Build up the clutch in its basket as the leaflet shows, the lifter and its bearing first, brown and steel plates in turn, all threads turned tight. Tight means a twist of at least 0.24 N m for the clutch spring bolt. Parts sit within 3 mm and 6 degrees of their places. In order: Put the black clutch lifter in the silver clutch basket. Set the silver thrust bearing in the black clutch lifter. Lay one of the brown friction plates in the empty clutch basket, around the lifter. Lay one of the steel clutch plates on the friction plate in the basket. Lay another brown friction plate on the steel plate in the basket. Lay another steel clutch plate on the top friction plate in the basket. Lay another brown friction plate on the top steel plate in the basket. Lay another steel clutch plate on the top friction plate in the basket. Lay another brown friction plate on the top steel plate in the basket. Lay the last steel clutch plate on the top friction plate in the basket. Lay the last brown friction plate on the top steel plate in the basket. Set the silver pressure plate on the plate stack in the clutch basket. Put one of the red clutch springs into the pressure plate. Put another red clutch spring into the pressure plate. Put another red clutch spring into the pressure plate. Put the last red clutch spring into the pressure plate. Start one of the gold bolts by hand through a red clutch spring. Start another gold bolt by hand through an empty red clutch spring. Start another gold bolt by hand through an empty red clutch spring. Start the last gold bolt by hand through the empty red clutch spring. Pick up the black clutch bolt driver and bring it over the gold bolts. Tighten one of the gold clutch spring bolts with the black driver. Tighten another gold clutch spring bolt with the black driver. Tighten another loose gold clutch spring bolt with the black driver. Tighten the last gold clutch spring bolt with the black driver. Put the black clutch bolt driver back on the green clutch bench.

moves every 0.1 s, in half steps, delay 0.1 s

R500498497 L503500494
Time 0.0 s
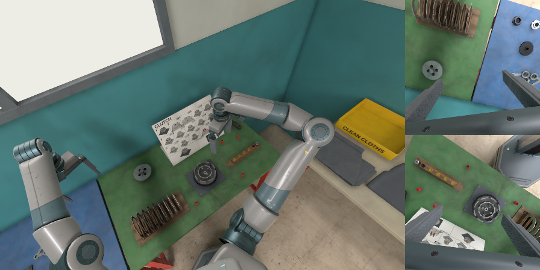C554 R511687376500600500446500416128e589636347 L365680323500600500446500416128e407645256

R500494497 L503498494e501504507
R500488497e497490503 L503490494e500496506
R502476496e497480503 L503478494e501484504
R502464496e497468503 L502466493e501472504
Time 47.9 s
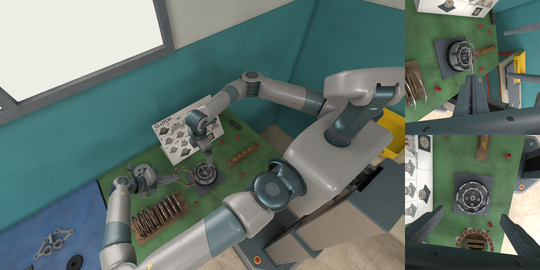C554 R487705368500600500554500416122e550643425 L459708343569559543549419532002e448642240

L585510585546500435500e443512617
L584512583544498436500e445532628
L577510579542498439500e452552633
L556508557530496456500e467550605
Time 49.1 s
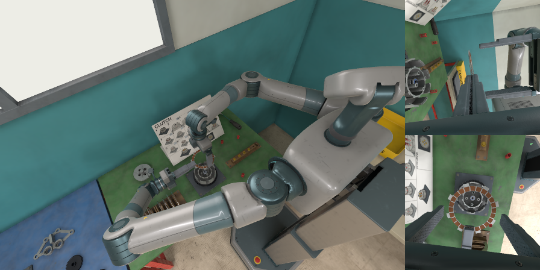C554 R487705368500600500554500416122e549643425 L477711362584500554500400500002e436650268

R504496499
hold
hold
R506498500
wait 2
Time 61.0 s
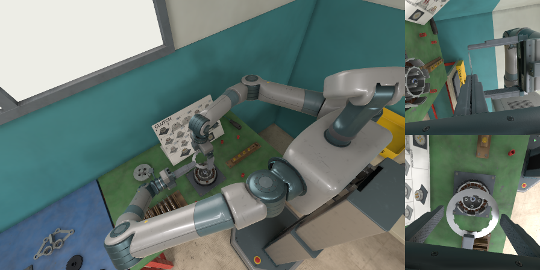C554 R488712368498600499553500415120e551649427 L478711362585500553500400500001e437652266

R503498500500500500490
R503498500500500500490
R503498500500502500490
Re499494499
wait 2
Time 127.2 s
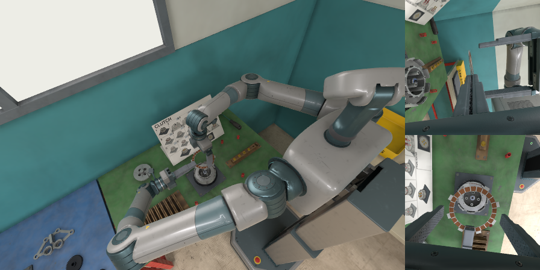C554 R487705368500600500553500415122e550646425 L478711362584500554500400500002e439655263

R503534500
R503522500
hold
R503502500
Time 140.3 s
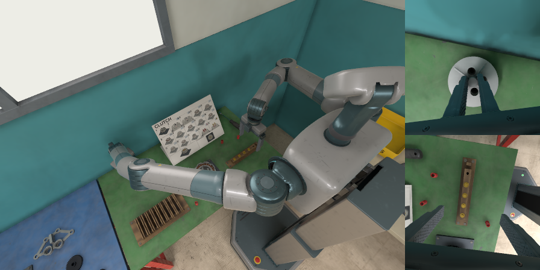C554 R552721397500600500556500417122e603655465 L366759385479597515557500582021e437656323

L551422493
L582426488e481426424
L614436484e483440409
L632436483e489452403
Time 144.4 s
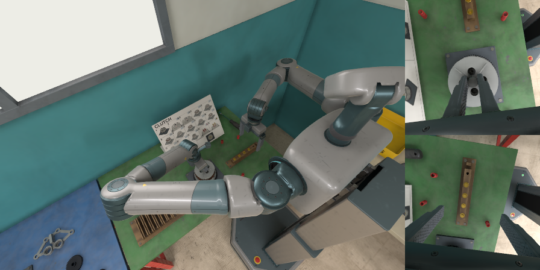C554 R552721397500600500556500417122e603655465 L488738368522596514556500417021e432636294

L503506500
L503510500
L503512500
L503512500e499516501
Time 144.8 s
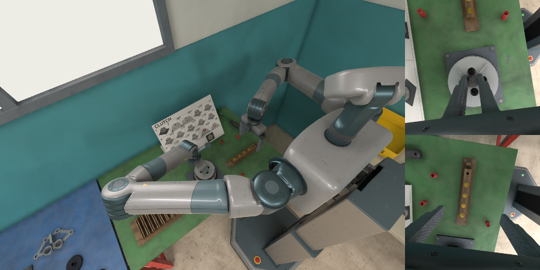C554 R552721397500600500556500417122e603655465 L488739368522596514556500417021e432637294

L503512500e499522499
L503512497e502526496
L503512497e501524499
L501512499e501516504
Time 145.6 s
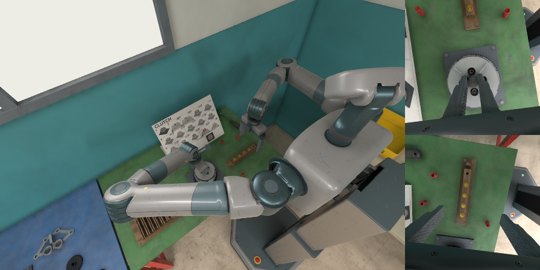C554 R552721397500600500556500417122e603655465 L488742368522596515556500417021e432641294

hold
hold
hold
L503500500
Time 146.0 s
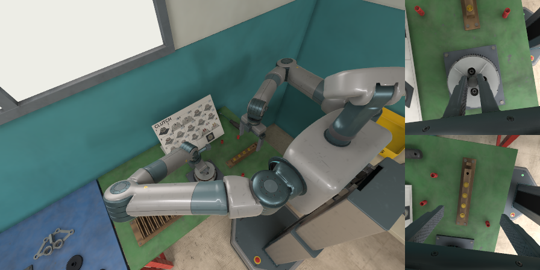C554 R552721397500600500556500417122e603655465 L488742368522596514556500417021e432641294

L503506500
L503510500
L504514499
L503498500
hold
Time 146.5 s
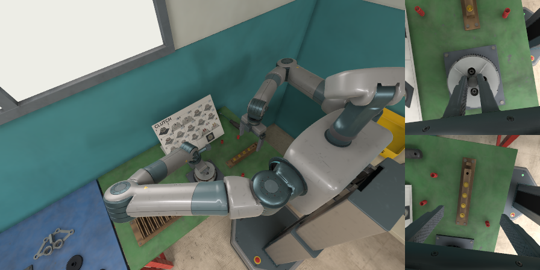C554 R552721397500600500556500417122e603655465 L488742368522596515556500417021e432641294

hold
hold
hold
hold
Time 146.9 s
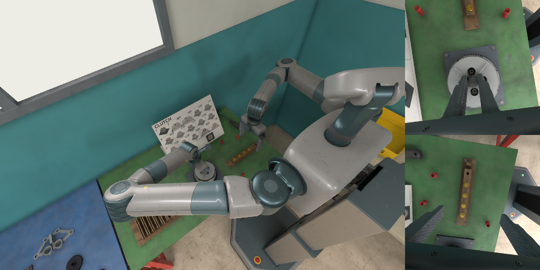C554 R552721397500600500556500417122e603655465 L488742369522597514556499417021e432641294

L503496497
hold
hold
hold
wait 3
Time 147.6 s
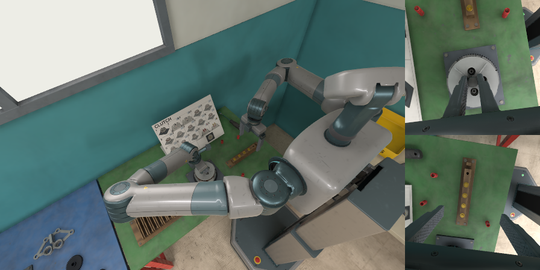C554 R552721397500600500556500417122e603655465 L488742368522596514556500417021e432641293

L503500500
L503504500
L503510500
L503514500
L503498500
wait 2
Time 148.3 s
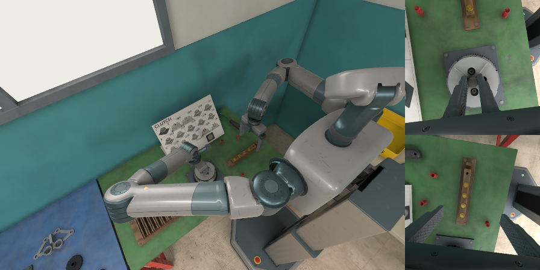C554 R552721397500600500556500417122e603655465 L488742368522596515556500417021e432642294

hold
hold
hold
L504494499
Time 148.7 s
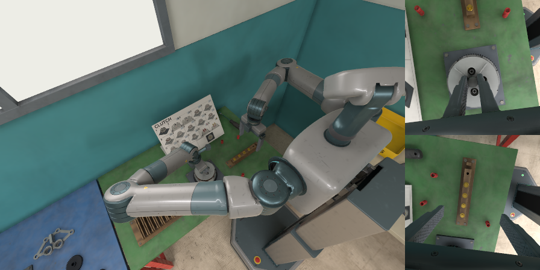C554 R552721397500600500556500417122e603655465 L488742368522596514556500417021e432642293

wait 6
L503500500
L503504500
L503510500
L504514499
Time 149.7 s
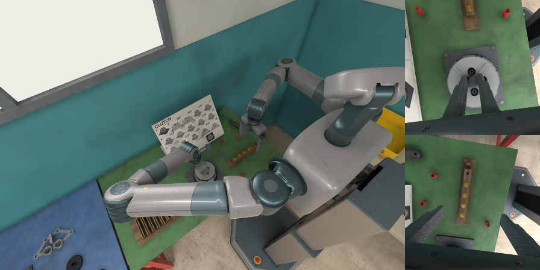C554 R552721397500600500556500417122e603655465 L488742368522596515556500417021e432642293

L503498500
hold
hold
hold
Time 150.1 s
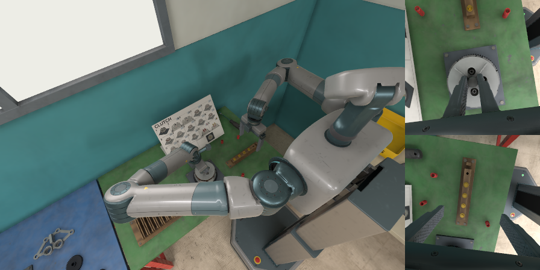C554 R552721397500600500556500417122e603655465 L488742369522596515556500417021e432642293

hold
hold
L503496497
hold
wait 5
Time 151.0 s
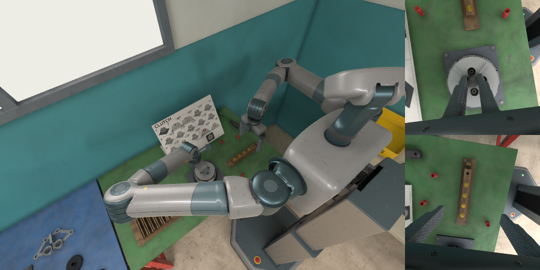C554 R552721397500600500556500417122e603655465 L488742368522596514556500417021e432642293

L503500500
L503504500
L503510500
L504514499
L503498500
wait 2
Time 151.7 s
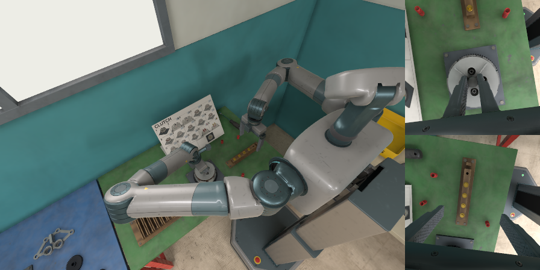C554 R552721397500600500556500417122e603655465 L488742368522596515556500417021e432642293

hold
L504496499
hold
hold
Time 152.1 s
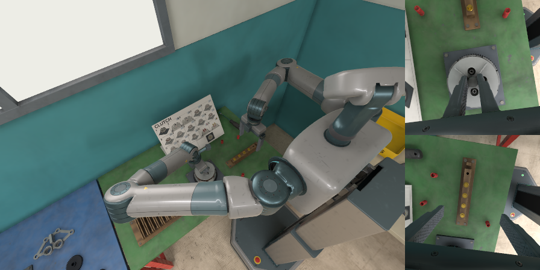C554 R552721397500600500556500417122e603655465 L488742368522596514556500417021e432642293

hold
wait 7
L503504497
L503508497
L504514499
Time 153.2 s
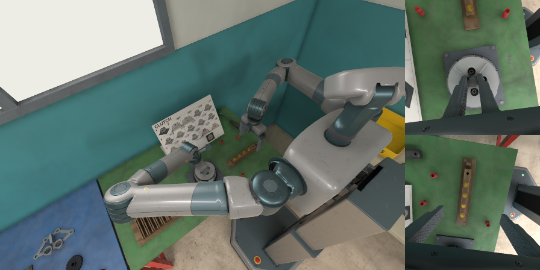C554 R552721397500600500556500417122e603655465 L488742368522596515556500417021e432642293

L503498500
hold
hold
hold
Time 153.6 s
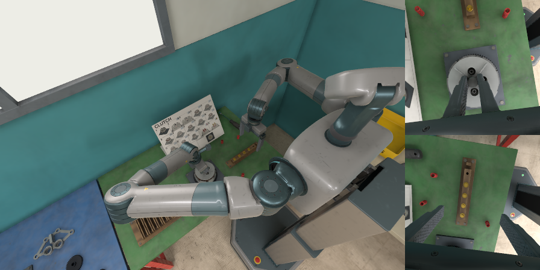C554 R552721397500600500556500417122e603655465 L488742368522596515556500417021e432643293

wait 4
L501498499
hold
L503498497
hold
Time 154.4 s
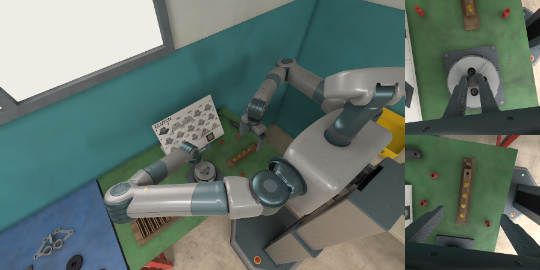C554 R552721397500600500556500417122e603655465 L488742368522596515556500417021e432643293

L504500499
hold
L504500502
hold
L501500501
L503500500
L503502500
L503504500
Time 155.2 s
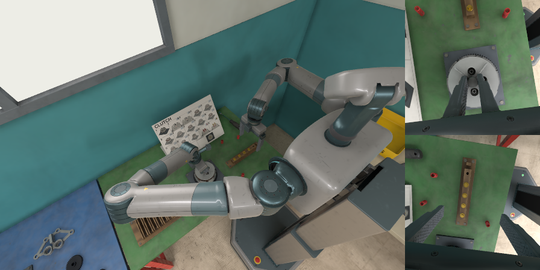C554 R552721397500600500556500417122e603655465 L488742368522596515556500417021e432643293

L503510500
L503514500
L503498500
hold
hold
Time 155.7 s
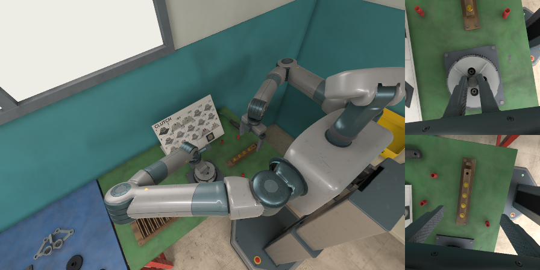C554 R552721397500600500556500417122e603655465 L488742368522596515556500417021e432643293

hold
hold
hold
hold
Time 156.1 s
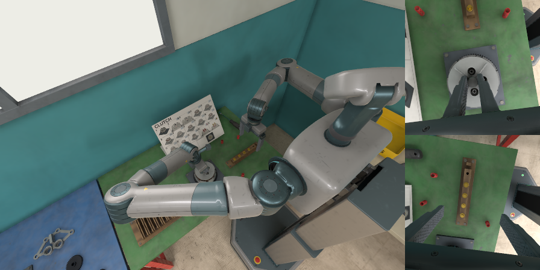C554 R552721397500600500556500417122e603655465 L488742368522596515556500417021e432643293

L504502499
L504504499
L504506499
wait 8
L501504499
L501500499501500499500
hold
hold
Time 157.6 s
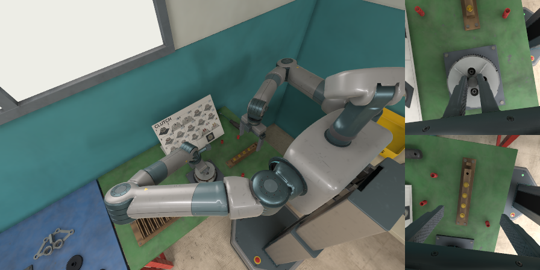C554 R552721397500600500556500417122e603655465 L488742368522596515556500417021e432643293

hold
L501498499
L500494500
hold
hold
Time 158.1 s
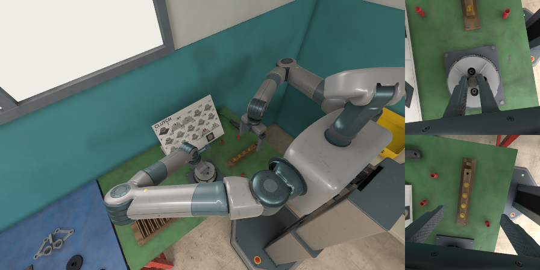C554 R552721397500600500556500417122e603655465 L488742368523596515556500417021e432643292

hold
L504496499
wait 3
L503500500
L503502500
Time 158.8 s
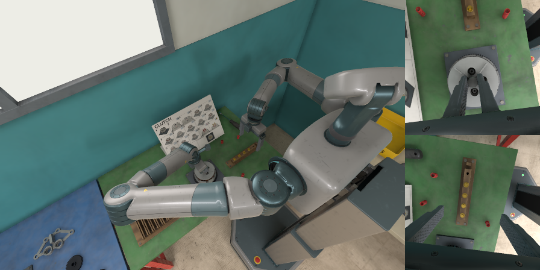C554 R552721397500600500556500417122e603655465 L488742368523596515556500417021e432643292

L503504500
L504504499
L503508497
L503510497
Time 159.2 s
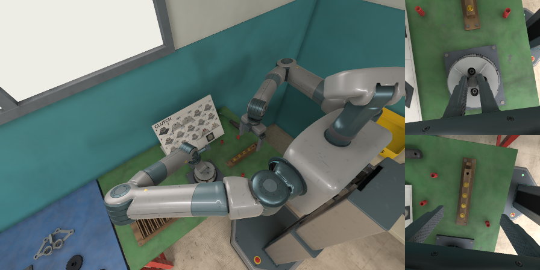C554 R552721397500600500556500417122e603655465 L488743368523596515556500417021e432643292

L501512499
L503512500
L503510500
L503508500
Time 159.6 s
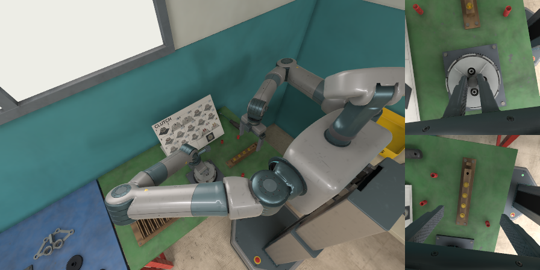C554 R552721397500600500556500417122e603655465 L488745368523596515556500417021e432644292

hold
L503496500
hold
hold
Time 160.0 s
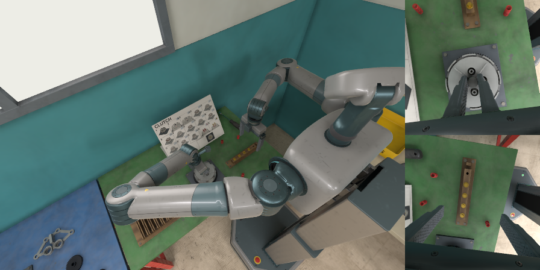C554 R552721397500600500556500417122e603655465 L488745368523596515556500417021e432645293

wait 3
L503498497
L501500499
L501502499
L503504500
L503506500
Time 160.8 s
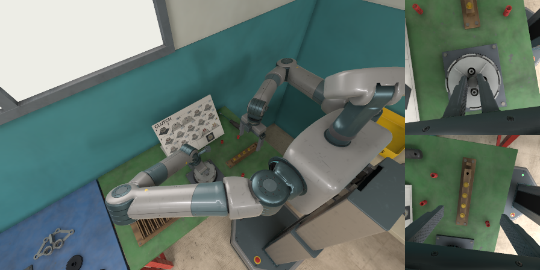C554 R552721397500600500556500417122e603655465 L488745368523596515556500417021e432645292

L503498500
hold
hold
hold
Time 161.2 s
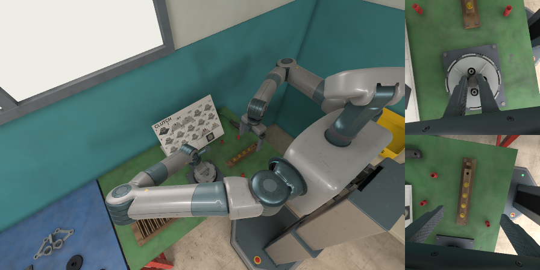C554 R552721397500600500556500417122e603655465 L488745368523596515556500417021e432645292

hold
hold
L503498500500500500513
hold
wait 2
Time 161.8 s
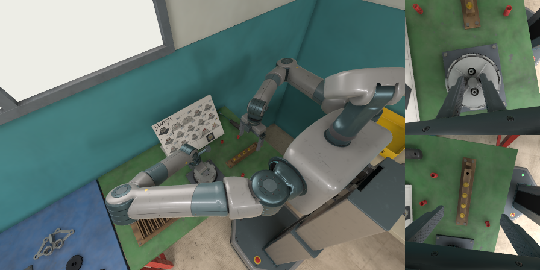C554 R552721397500600500556500417122e603655465 L488745368523596515556500417034e432645292

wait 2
R500486492500498500494 L489476491
R498480480500496500469 L471454484
R489510453500488500500 L436442467
R483556426500482500475 L405444452
R477598409500478500500 L385452438
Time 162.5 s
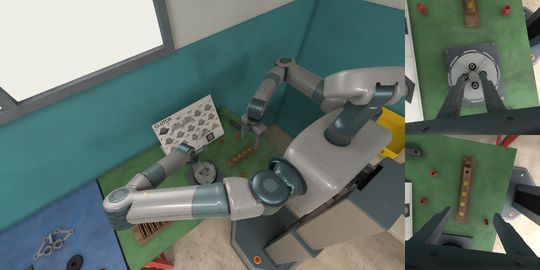C554 R551720395500600500558500418091e600654464 L484740367523596515556500417034e433642287

R475616400500476500476 L379456430e528482386
R473620399500474503500 L388458421
R476620402500474503488 L397458413
R481616416500478503500 L407460401
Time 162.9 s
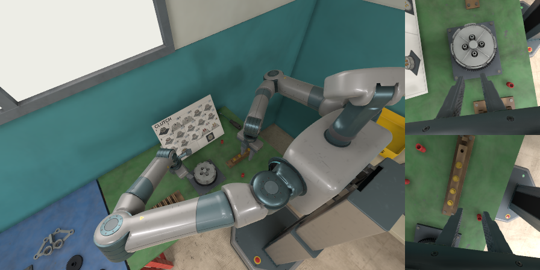C554 R546736380501600500568499426042e586668454 L465733357523596516556500417034e436639267

R487606433499484501500 L416460390
R491574459499490501500 L425462382
R496540479 L432462375499500501500
L436462371
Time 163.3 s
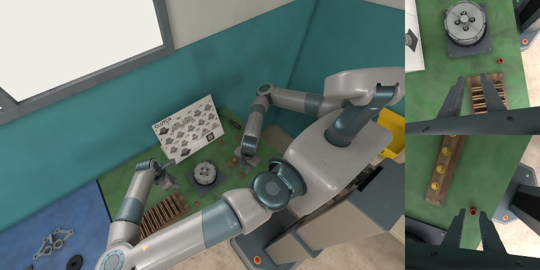C554 R543754368501600500575499434030e579680445 L450727340523596516556500417034e444641248

L440464375e565522406
L458472408e547522436
L479484448
hold
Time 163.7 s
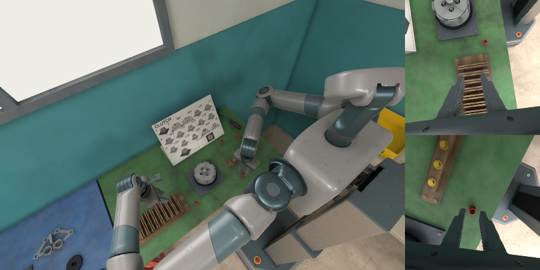C554 R543756367500600500576500435030e579682444 L440721321523596516556500417034e454644232

hold
L503498500
hold
R503506497
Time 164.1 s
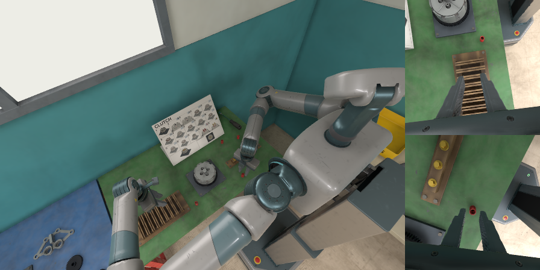C554 R543755368500600499576499434030e579682444 L439721319523596515556500417034e455645230

R503520497
R501532499
R501536499
R500530500
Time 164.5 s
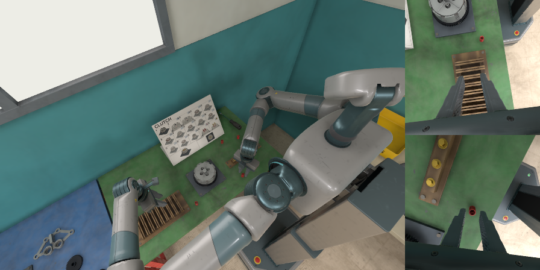C554 R543758367500600499576499435030e580683444 L439721319523596515556500417034e455645230

R503518500
hold
hold
R501500499500500500470
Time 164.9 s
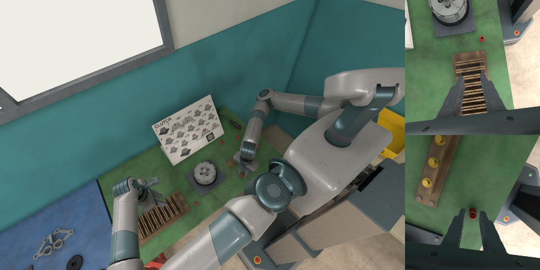C554 R543762367500600500576500434030e581686443 L439721319523596515556500417034e455645230

hold
hold
hold
R503498500
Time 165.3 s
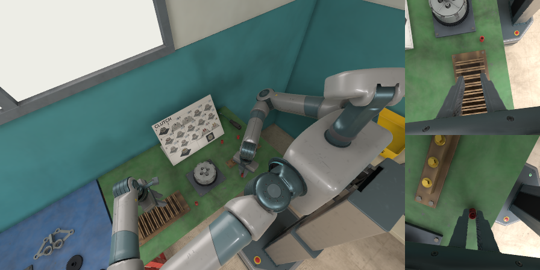C554 R543762367500600499576499434016e580686443 L439721319523596515556500417034e455645230

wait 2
R493470504501502501500
R477440508501506501500
R443418518500516500500
R411414528500524500500
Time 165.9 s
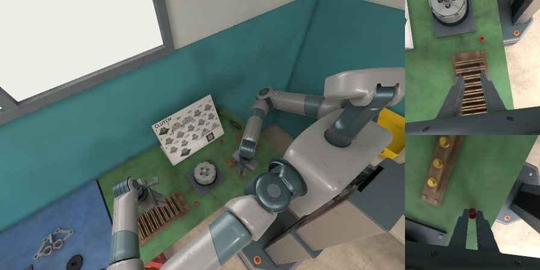C554 R541757368500600500574500433016e580684443 L439721319523596515556500417034e455645230

R387418537500532500500
R376420540500534500500
R370424537500534500500
R369430530500534503500
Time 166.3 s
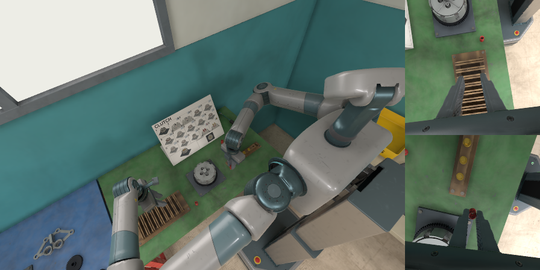C554 R523744374501600500562499422016e574675443 L438721319523596515556500417034e455645230

R368442517500534503500
R365456503500536503500
R362478484501536501500e420476421
R364496469501534501500
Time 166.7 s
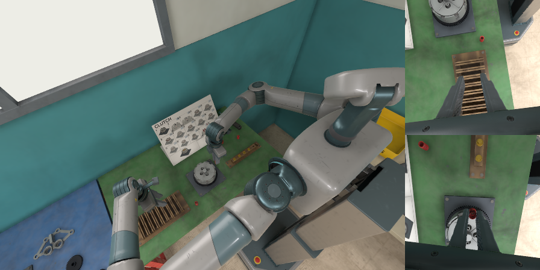C554 R502736377501600499546499411016e565668438 L439721319523596515556500417034e455645230

R393516468501526501500
R430528475501516504500
R466526488501508504500
hold
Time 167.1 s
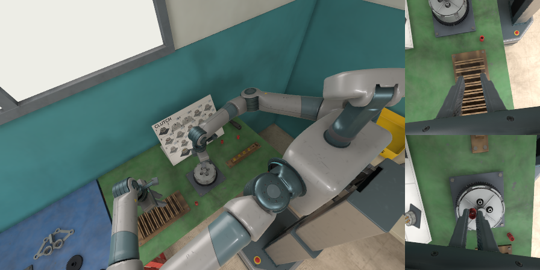C554 R485738373501600499534499406016e553667425 L438721319523596515556500417034e455645230

hold
hold
R503500497
hold
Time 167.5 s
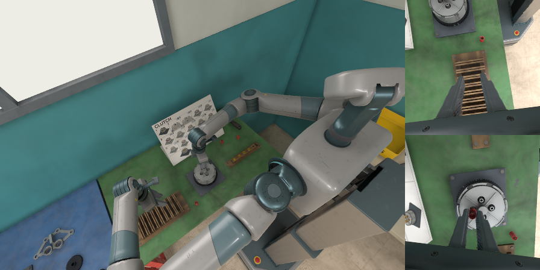C554 R484739373500600500533500406016e553668424 L439721319523596515556500417034e455645230

hold
hold
R503500500
R503502500
R503504500
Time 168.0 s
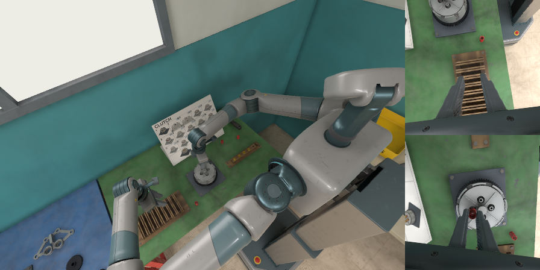C554 R484739373500600500533500406016e553668423 L439721319523596515556500417034e455645230

R504506499
hold
R504504499
R503504500
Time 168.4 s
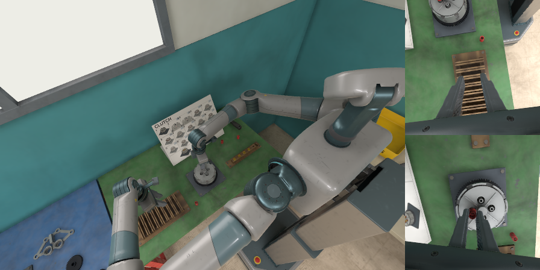C554 R484741373500600500533500406016e553669423 L439721319523596515556500417034e455645230

R501506499
R501506499
R501506499
R503504500
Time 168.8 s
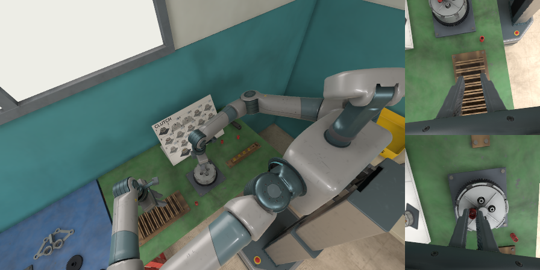C554 R484742373500600500533500406016e553670423 L439721319523596515556500417034e455645230

R503504500
R503506500
R503506500
hold
